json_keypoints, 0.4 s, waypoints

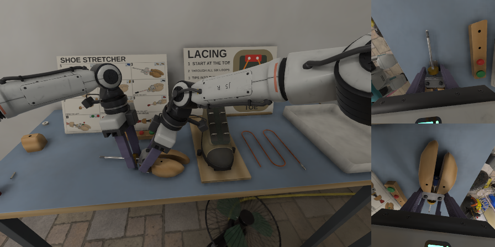R 512 155 29, 0 50 -87, -100 -2 -1, 68. L 512 198 27, -15 -15 -98, 99 2 -15, 47. Base. Head 4 36. Camera 158 7 425, 81 6 -58, 8 -100 0
{"right": {"points": [512.1, 95.5, 132.9, 555.6, 155.8, 28.9, 467.9, 154.4, 28.5]}, "left": {"points": [529.3, 216.0, 144.3, 544.8, 198.1, 21.9, 478.4, 197.0, 32.1]}, "base": [0.0, 0.0, 0.000], "head": [0.076, 0.620]}

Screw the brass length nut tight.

{"right": {"points": [512.0, 95.4, 132.9, 550.4, 155.5, 28.9, 472.8, 154.3, 28.5]}, "left": {"points": [529.0, 215.6, 144.3, 521.5, 197.3, 25.5, 501.7, 197.0, 28.5]}, "base": [0.0, 0.1, 0.000]}
